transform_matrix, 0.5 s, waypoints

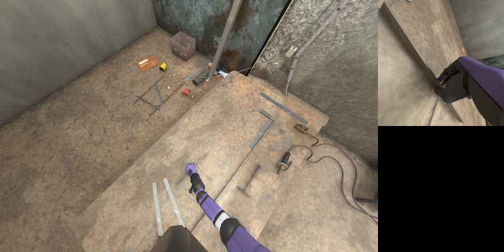R 257 -98 20, 0 -41 -91, 100 0 0, 0, tips 15 40 122, 23 56 121, 5 54 122, -8 29 64, -17 31 57. Base. Camera 237 -42 1081, 24 -27 -93, -74 -67 0
matrix: 0.004 1.000 -0.001 0.257 0.914 -0.004 -0.405 -0.098 -0.405 0.001 -0.914 0.020; gripper: 0.000; thumb: 0.015 0.040 0.122; index: 0.023 0.056 0.121; middle: 0.005 0.054 0.122; ring: -0.008 0.029 0.064; little: -0.017 0.031 0.057
base: 0.000 0.000 0.000

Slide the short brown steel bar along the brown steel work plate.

matrix: 0.004 1.000 -0.001 0.257 0.914 -0.004 -0.406 -0.098 -0.406 0.000 -0.914 0.021; thumb: 0.019 0.074 0.102; index: 0.021 0.043 0.116; middle: 0.005 0.033 0.108; ring: -0.008 0.029 0.063
